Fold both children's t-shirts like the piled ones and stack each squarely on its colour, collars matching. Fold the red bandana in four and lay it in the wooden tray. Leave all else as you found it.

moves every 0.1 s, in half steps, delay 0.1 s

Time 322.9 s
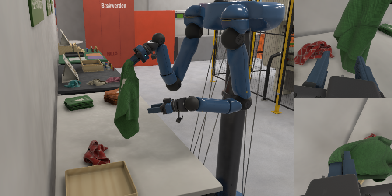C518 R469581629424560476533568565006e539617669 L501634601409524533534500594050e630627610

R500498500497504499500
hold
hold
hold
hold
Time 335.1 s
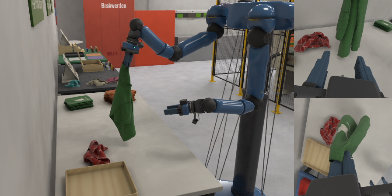C518 R468582629474596493565523572006e539570670 L523637602409524533534500594050e649631617

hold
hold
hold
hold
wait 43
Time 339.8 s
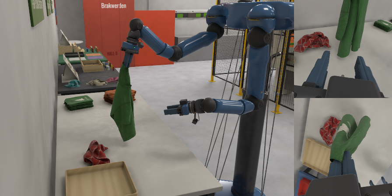C518 R468582629474596493565523572006e539570670 L523637602409524533534500594050e649631617

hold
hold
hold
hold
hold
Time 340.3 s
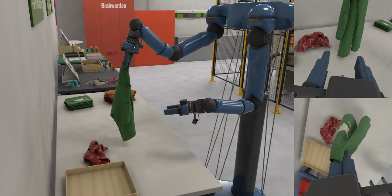C518 R468582629474596493565523572006e539570670 L523637602409524533534500594050e649631617

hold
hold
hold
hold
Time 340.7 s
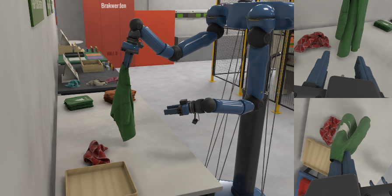C518 R468582629474596493565523572006e539570670 L523637602409524533534500594050e649631617

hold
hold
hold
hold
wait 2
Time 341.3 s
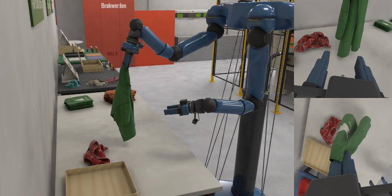C518 R468582629474596492565523572006e539570670 L523637602409524533534500594050e649631617

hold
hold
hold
R502498499498500501500
